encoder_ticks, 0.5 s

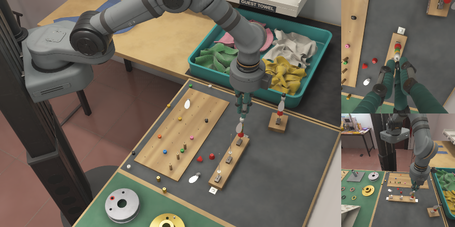R joints 34 -7 53 82 -14 53 40, 581 -290 990, 0 0 -100, 99 16 0, 11. Torso joints 905. Base. Camera 185 -996 1908, 14 64 -75, 95 -31 -9
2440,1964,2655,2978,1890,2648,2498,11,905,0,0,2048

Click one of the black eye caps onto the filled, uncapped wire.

2439,1963,2656,2984,1891,2635,2504,0,905,0,0,2048
